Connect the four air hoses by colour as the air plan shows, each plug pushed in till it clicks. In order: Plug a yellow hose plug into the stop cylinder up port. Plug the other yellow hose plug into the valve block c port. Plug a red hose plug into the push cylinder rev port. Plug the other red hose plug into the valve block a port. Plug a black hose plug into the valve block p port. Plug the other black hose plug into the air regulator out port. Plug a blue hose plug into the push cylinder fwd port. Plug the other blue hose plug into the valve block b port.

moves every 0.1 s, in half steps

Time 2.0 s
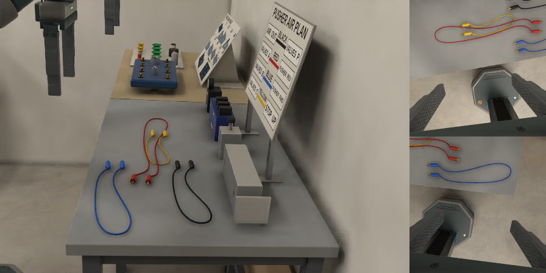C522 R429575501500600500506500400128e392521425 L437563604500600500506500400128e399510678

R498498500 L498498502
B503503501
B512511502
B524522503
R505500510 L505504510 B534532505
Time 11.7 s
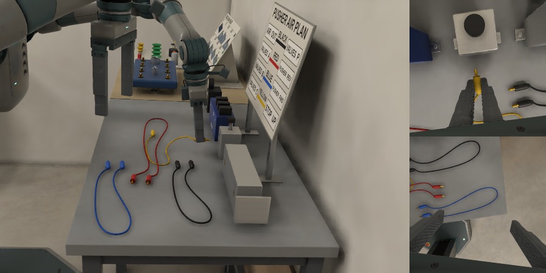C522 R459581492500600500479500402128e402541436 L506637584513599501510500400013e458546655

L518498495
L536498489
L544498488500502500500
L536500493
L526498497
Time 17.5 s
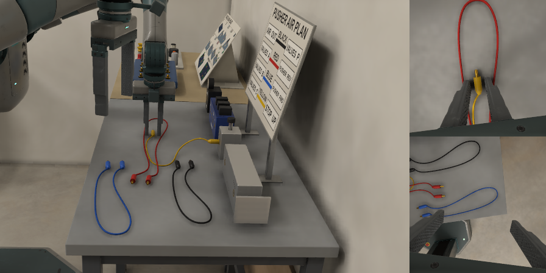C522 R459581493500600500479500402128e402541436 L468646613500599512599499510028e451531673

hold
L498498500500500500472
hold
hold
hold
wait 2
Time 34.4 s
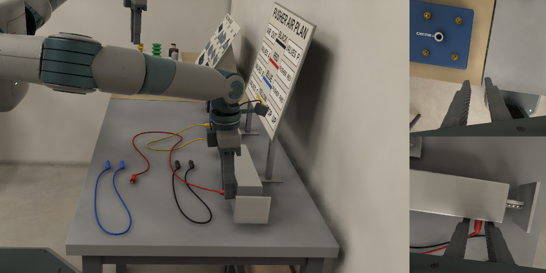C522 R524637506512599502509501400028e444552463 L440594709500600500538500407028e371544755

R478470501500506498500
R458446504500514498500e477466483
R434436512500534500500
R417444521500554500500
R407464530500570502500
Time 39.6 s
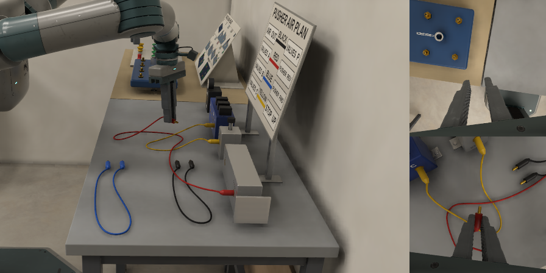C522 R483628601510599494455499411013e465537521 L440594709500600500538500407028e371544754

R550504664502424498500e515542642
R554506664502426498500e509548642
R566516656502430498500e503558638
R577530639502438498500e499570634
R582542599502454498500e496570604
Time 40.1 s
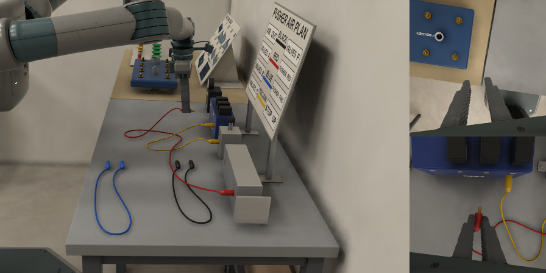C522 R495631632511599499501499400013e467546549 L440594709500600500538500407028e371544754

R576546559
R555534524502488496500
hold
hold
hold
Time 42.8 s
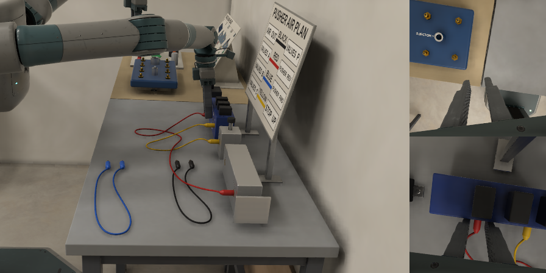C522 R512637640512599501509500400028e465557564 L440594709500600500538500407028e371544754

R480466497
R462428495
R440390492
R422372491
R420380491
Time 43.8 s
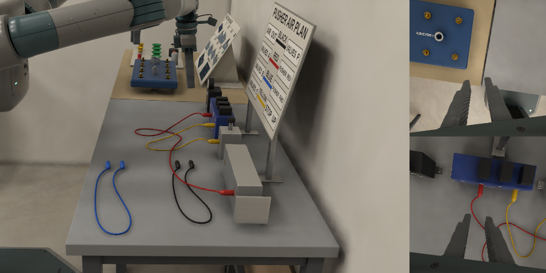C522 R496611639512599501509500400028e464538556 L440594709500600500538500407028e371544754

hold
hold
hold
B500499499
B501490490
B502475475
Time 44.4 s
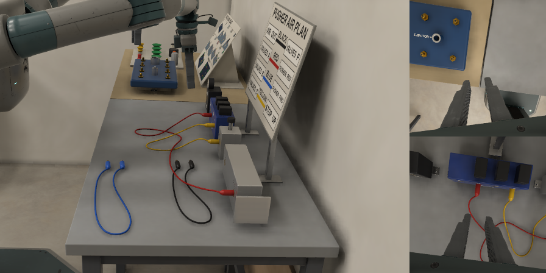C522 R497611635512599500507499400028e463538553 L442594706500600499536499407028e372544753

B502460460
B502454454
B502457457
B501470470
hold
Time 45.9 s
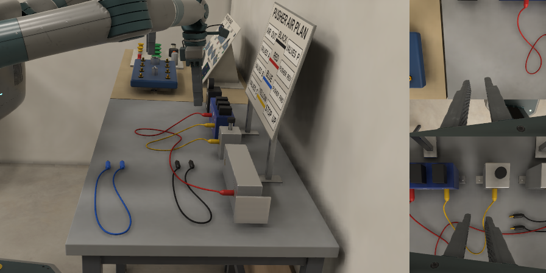C522 R503611594512599499494500400028e459538517 L458594672500600500524500403028e397544727

hold
hold
R483494465500502500500 L510506466500490498500
R468490429500504502500 L523516430500478498500
R452484385500506502500 L540526389502464498500
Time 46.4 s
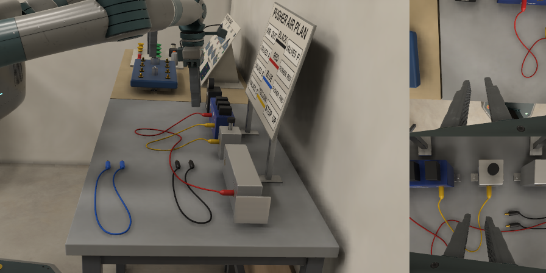C522 R501610588512599499493500400028e459537512 L461595666500600500530500404028e399542725

R440480359501508504500 L551532362502452498500e605432429
R434478344501508504500 L555536349503444495500e617428410
R429478341501508506500 L556540345501440494500e621430397
R427478341501510506500 L556540345501436494500e625440385
R427478341499510506500 L556540345501434494500e624446372
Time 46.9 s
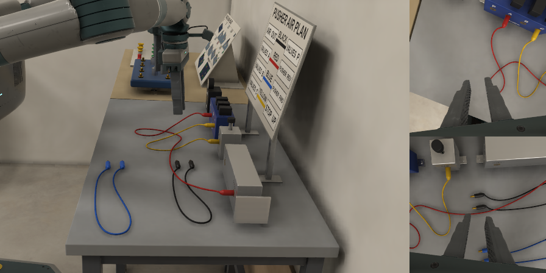C522 R489607558510599500487501401028e454532482 L472603638502600503563501423028e422528709

R428478339499510506500 L557540342501432494500e622454359
R429478339499510506500 L558542342503432493500e617462347
R428480337499512506500 L558540342503430495500e610472339
R427478339499512506500 L558540342503430495500e602482332
R428480339499512506500 L557542342503430495500e593494327
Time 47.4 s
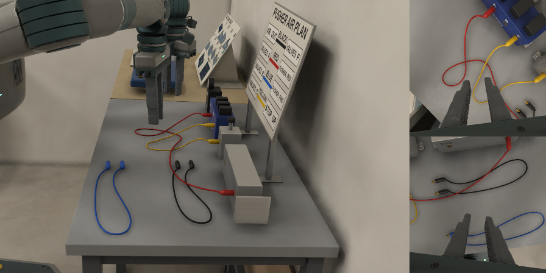C522 R476603527507600499480501402028e440531452 L484611607502600507591501459028e444520679

R428478339499510506500 L556544345503432495500e583504325
R429480341501510506500 L556550347503436495500e574518325
R427478341501510506500 L555556349504438497500e565532327
R427478341501512506500 L554566355504440497500
R427478341499512506500e371536398 L549572362504446497500
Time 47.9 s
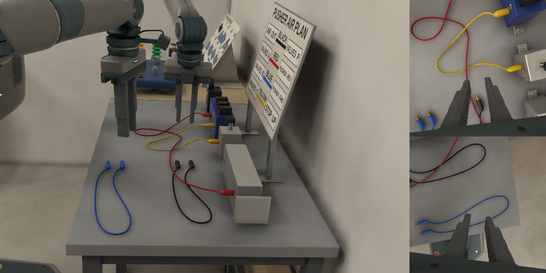C522 R464599499505600500474501404028e417535426 L494621581499599511600501497028e459523645

R429478342499510506500e371542409 L543572384502458498500
R429478342499510506500e369544419 L534562410499472496500
R430478344499510506500e370548429 L522542445499484496500
R431478350499510504500
R438480369499508504500
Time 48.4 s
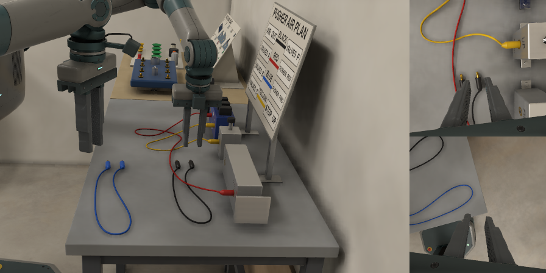C522 R450595465502600500466501406028e391544410 L501632563498599512598500518028e465532625

R449484394
R466490431
R483494463
hold
hold
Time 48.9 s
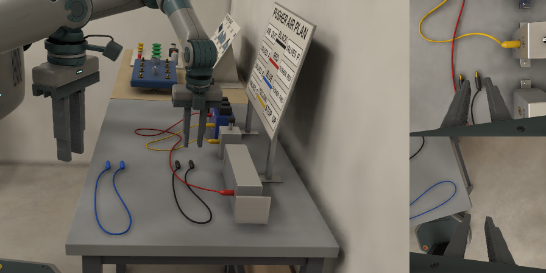C522 R445594453500600500465500406028e379550405 L501632563498599512598500518028e465533625

hold
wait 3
R497498505 L499498504
R497498507
hold
hold
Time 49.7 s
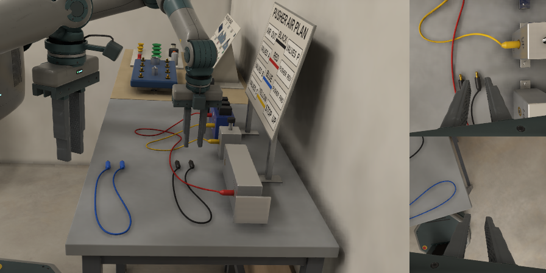C522 R445594454500600500465500406028e380550405 L501632563498599512598500518028e465533625

hold
hold
L499530492
L499562484
L499584482
L499582486
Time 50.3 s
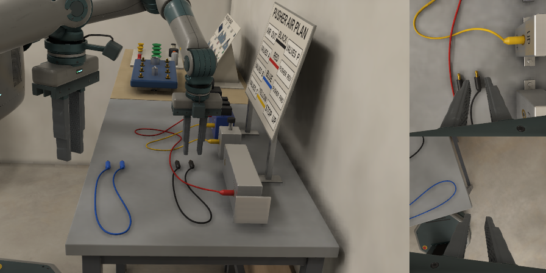C522 R445594454500600500465500406028e380550405 L501639561498599512598500518028e466537623

L497556494
hold
R496496503
L498502502500498500472
hold
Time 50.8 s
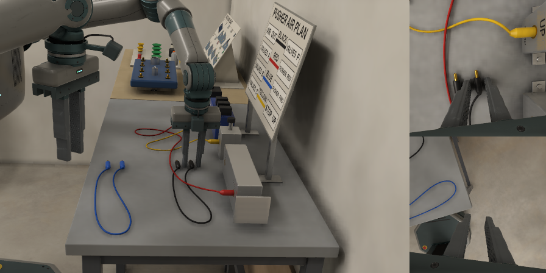C522 R445593454500600500465500406028e380550405 L501646560498599512598500518014e467542621

hold
hold
hold
hold
L497462517498510500500
L495426536498520500500
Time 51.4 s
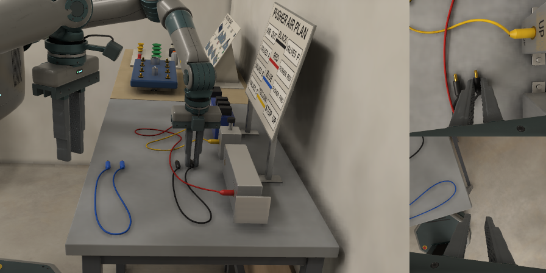C522 R445594454500600500465500406028e380550405 L501645561498599512599500516013e467542622

L493396573500540500500e480430577
L488394608500558500500e472426611
L486420639500572500500e469440636
L485450656500580500500
L484478662502582500500
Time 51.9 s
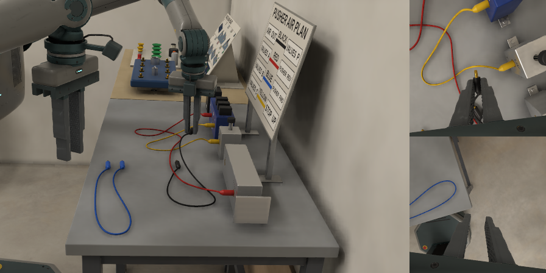C522 R445593454500600500465500406028e380550405 L499629584504599511597499475013e462529644

L486494661502584500500
L485500658502584502500
L483502656502584502500e445518651
L483502656502582500500e435520649
L483502658502582500500e425524649
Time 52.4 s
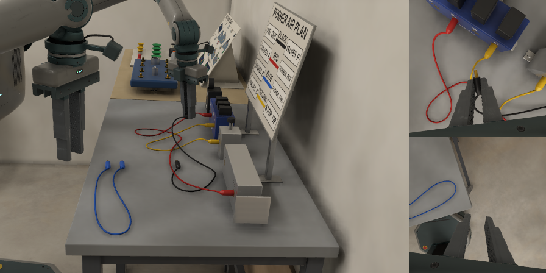C522 R445594454500600500465500406028e379550405 L496629614510599508568499427013e452530676

L484502660502584500500e415544653
L487506665502584500500e407568654
L499516667502582500500e408574638
L517530662502576500500e417570611
L540542625502556500500
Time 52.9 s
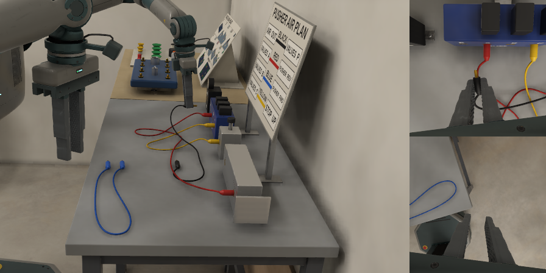C522 R445593454500600500465500406028e379550405 L496632646513599501520499402013e434541704

L552548580502534500500
L544538538502516500500
hold
L511506504
hold
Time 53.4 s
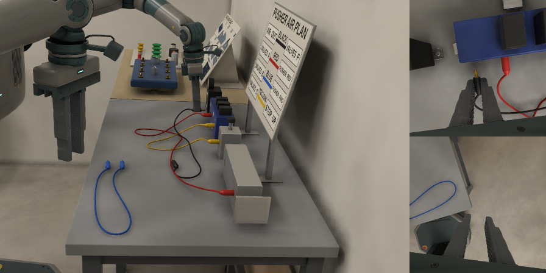C522 R445594454500600500465500406028e380550405 L503638653513599501509500400013e433547707

hold
hold
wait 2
L498498498
hold
hold
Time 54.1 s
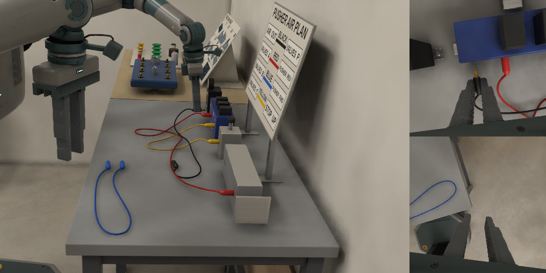C522 R445593454500600500465500406028e380550405 L503638653513599501509500400013e433547707

L509496492
L518496486
L526494487
L525496491
L526498499
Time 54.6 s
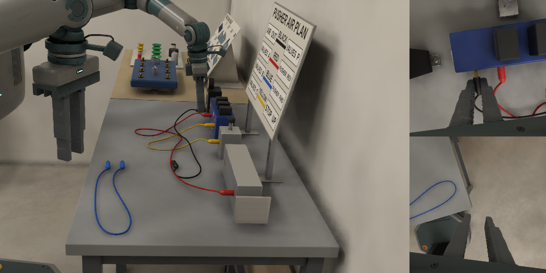C522 R445594454500600500465500406028e380550405 L507637651512599501509500400013e436547704

L527498503
L531498504
L535498501500502498500
L531498502
hold
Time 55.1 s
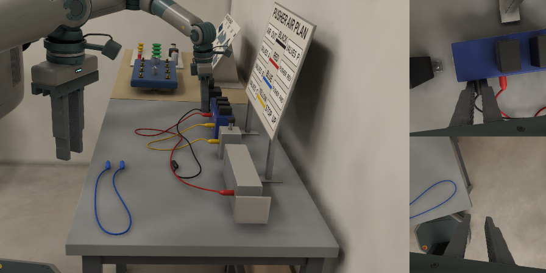C522 R445593454500600500465500406028e380550405 L510637652511599501509500400013e438547702

hold
hold
hold
L506500499
L502500500499500496515
L500500498
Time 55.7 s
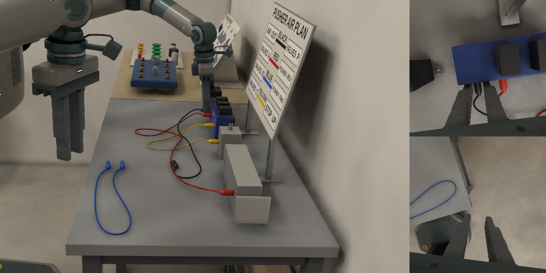C522 R445593454500600500465500406028e380550405 L511637652511599501509500400028e439547701

hold
hold
L494494499500500498500
L480468492500494498500e492478502
L467440476500486498500
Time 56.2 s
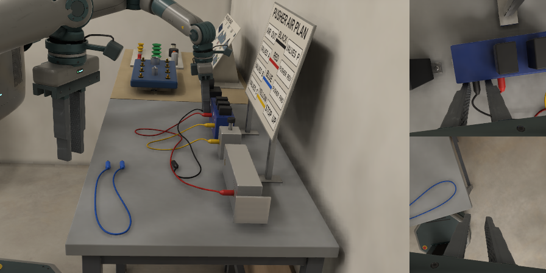C522 R445593454500600500465500406028e379550405 L510635651512599501510500401028e438547702

L456430441500466500500
L452440407500446500500
L455464382500432502500e547452428
L463484373500424500500e558456411
L468498374500422502500e563464402
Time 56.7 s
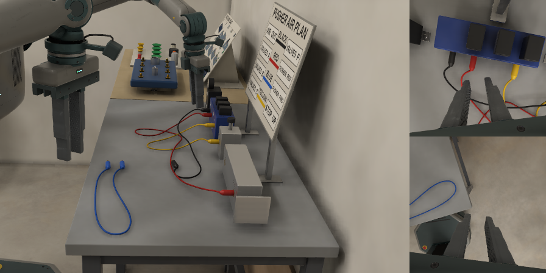C522 R445593454500600500465500406028e380550405 L502626632511599506547500411028e442537694

L470506377498420500500e562470397
L471508381498420500500
L472508383498420500500
L472508385498420500500
L474508385498420500500
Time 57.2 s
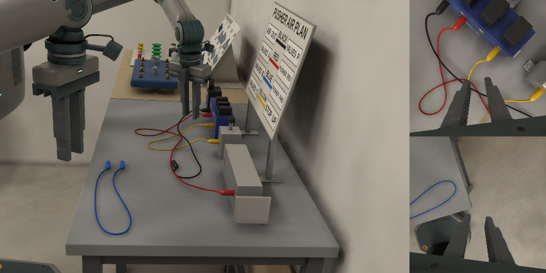C522 R445594454500600500465500406028e380550405 L497628608506599511586500448028e453532674

L474510383498420500500
L473508381500422500500e539492383
L470508377500422500500e534492378
L472508373500422500500e529494374
L470510365498420498500e524498371
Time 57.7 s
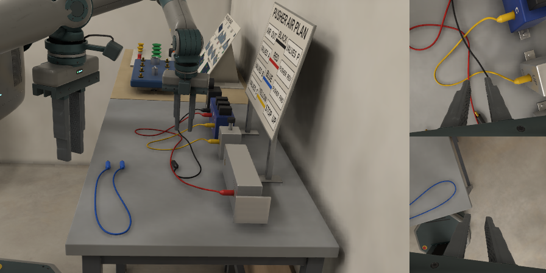C522 R445594454500600500465500406028e380550405 L493630584500599513600500499028e461530651

L470510363498424498500
L472510373498438498500
L475508393498458500500
L483504430498476500500
hold
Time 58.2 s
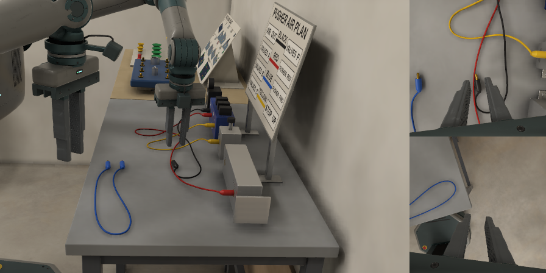C522 R445594453500600500465500406028e380550405 L488632562496599512594500533028e464531629

hold
L498498498
hold
hold
L502532491500498498493
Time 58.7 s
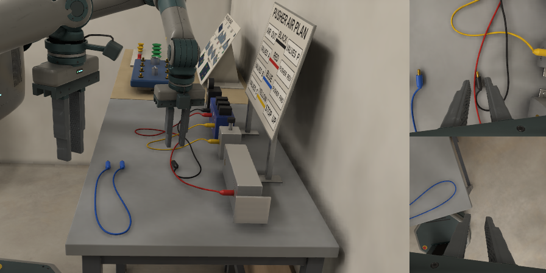C522 R445594454500600500465500406028e380550405 L488632561496599511594500534028e464531628

L505562485500496498500
L507584484502494498500
L506580489
L501556496
hold
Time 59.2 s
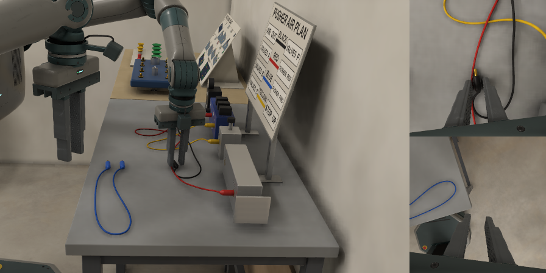C522 R445594454500600500465500406028e380550405 L490646558496599512593499537021e467540623

hold
L498500502
hold
hold
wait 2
L498500502500500500479
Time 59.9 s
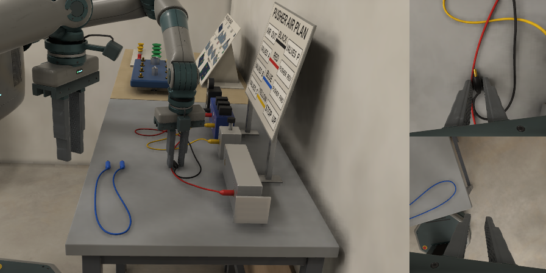C522 R445594454500600500465500406028e380550405 L489646559496599512593499537021e467540623

hold
hold
hold
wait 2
L497464519500506500500e493474516
L498430541500514500500
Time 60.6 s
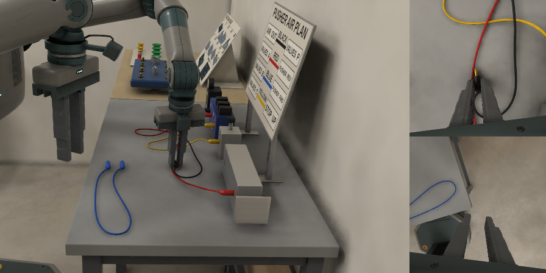C522 R445594454500600500465500406028e380550405 L490645560496599512593499536013e467540623

L499400578498530500500
L497396613498546500500
L497418643500558500500
L497446664500566500500e466470653
L499474675502570502500e461488658
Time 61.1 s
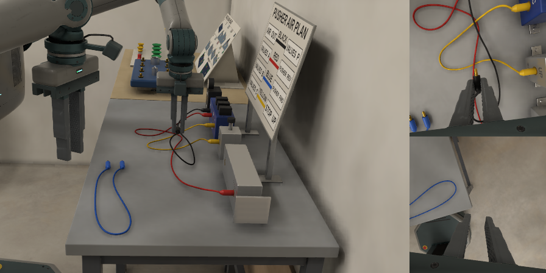C522 R445593454500600500465500406028e380550405 L489628583501599511600499503013e462529646

L498490680502574502500e453502662
L498498680502576502500e446514663
L496500680502578500500e434522665
L496502680502580500500e423528663
L496502682502580500500e412534659
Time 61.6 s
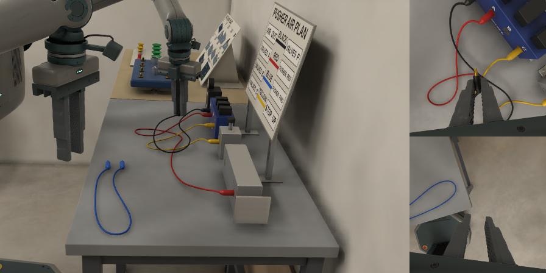C522 R445594454500600500465500406028e379550405 L489628618507599510588499452013e450530679

L498502680502580500500e405552655
L498502680502580500500e395568652
L496504680502578500500
L496504680502576500500
L498502680502574500500
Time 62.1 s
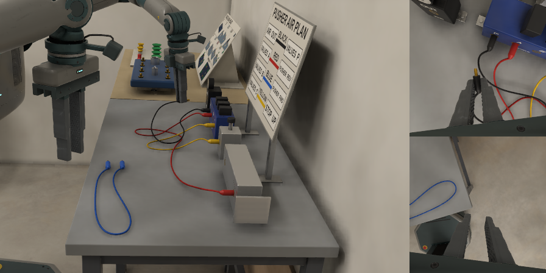C522 R445593454500600500465500406028e379550405 L489629653511599505551498414013e428542710

L502504679502572500500e391554588
L515516672504568499500e411548566
L530530659504560499500e439548544
L549542619504544499500e483546518
L557548577502528500500e518536497
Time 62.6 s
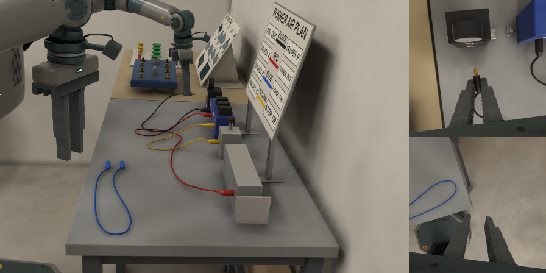C522 R445593454500600500465500406028e380550405 L494634684512599500513499401013e411553723

L548536538e526518489
hold
hold
hold
hold
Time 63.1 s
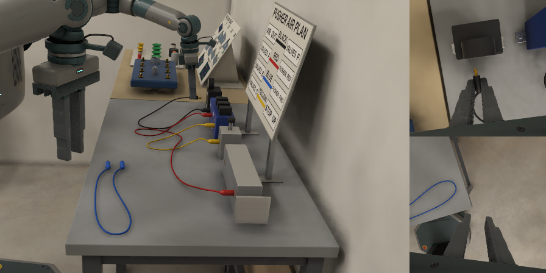C522 R445593454500600500465500406028e380550405 L498637687512599501509499400013e414555722

hold
L500500498
hold
hold
L498498498
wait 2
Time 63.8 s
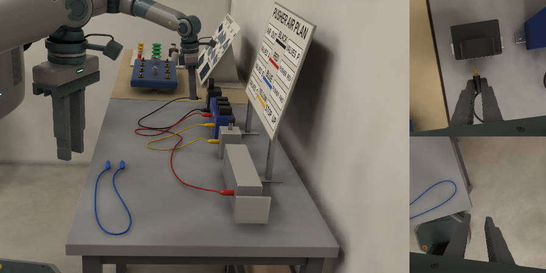C522 R445593454500600500465500406028e380550405 L499637686512599501509499400013e414555722

L512496490
L523494483502500500500
L532494484
L529496490
L524496497
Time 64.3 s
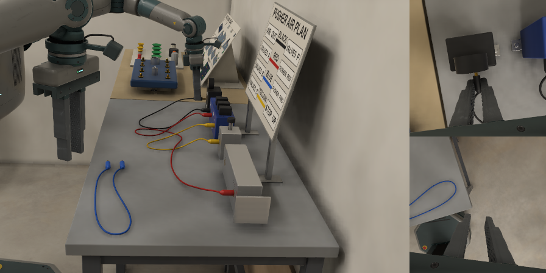C522 R445594454500600500465500406028e380550405 L503637684512599501509500400013e418554719

L518496501
hold
R498498500
hold
hold
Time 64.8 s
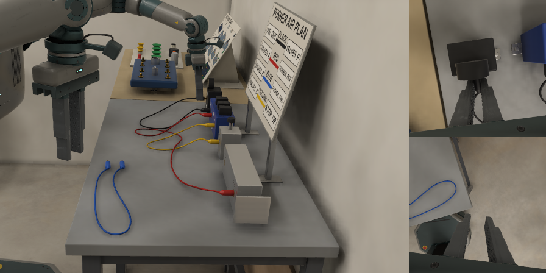C522 R445593454500600500465500406028e380550405 L505637685512599502510500400013e420554718

hold
L508500500
L515500501
L525500501
L527500501
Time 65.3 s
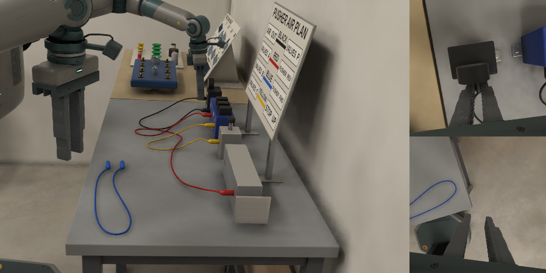C522 R445593454500600500465500406028e380550405 L506637685511599501510500400013e421554717

L525500501
L523500502
hold
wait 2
L508500500
L502500500499500494515
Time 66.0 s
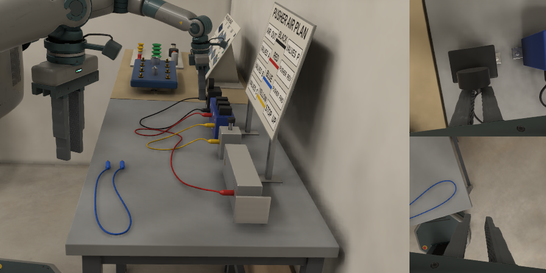C522 R445593454500600500465500406028e380550405 L507637685510599501509501400013e423554716

L500500500
hold
hold
L491490498
L477466488500496500500
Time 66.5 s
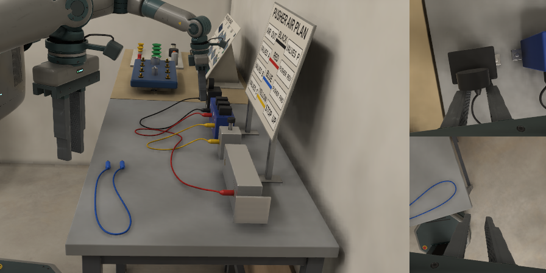C522 R445593454500600500465500406028e379550405 L508637685513599501509500400028e422554717

L462438471500490500500
L442430432500476500500e484464503
L429438393500462500500
L424464360500450502500
L425486341500442502500
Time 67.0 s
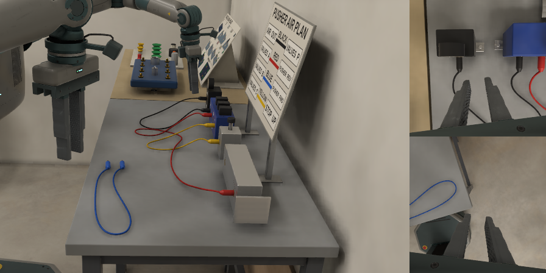C522 R445593454500600500465500406028e380550405 L498626671513599503526500403028e420548717

L428500335500436502500e570462440
L429508330498434500500e581460425
L429510330498430500500e591456409
L429510328498430500500e596458396
L429510328498428502500e601464381
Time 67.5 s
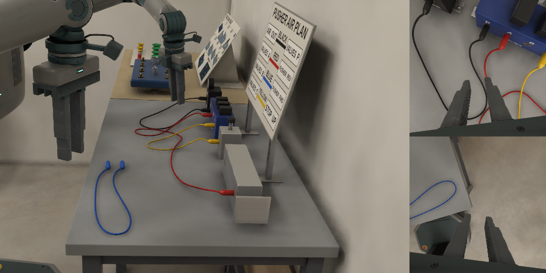C522 R445593454500600500465500406028e380550405 L485627638510599509565500424028e435540703

L431510328498428502500e601466367
L429512330496428501500e595472358
L429512330496428501500e588474345
L429510330498428500500
L429510330498430500500
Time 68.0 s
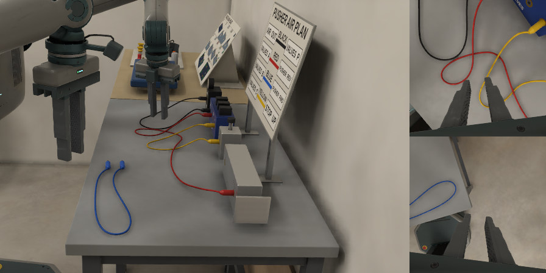C522 R445594454500600500465500406028e380550405 L472629605505599512593500464028e453534675

L429510328498432500500e562488325
L429512330498434500500e550492324
L431510330498438500500e538494324
L432510334498442498500e526500328
L440508355498456498500e516504350
